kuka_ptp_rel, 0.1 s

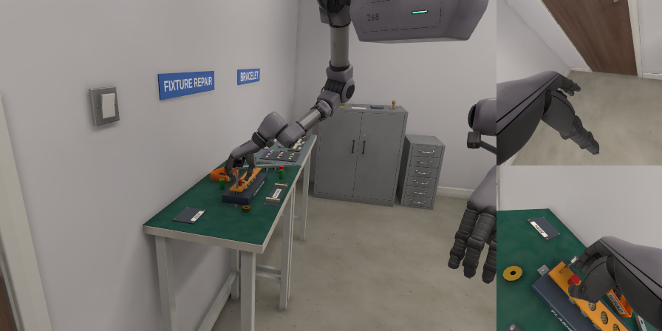R joints -33 13 100 -29 -42 68, 270 -406 85, 5 -4 -100, 76 -64 6, 32, tips 15 23 124, 23 70 125, 5 71 125, -11 40 66, -27 38 59. L joints -20 22 121 13 -63 12, 381 348 206, 0 0 -100, -100 0 0, 96, tips 15 12 123, 26 -105 124, 5 -106 125, -16 -106 122, -40 -102 103. Torso joints 680. Base. Camera 924 469 476, -59 -75 -30, -79 62 1

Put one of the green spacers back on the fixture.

R: PTP_REL {A1 -0.09, A2 1.44, A3 0.57, A4 1.04, A5 -1.27, A6 1.05}
R: GRIP(32.3)
L: PTP_REL {A1 0.03, A2 -0.06, A3 0.00, A4 -0.02, A5 -0.03, A6 -0.03}
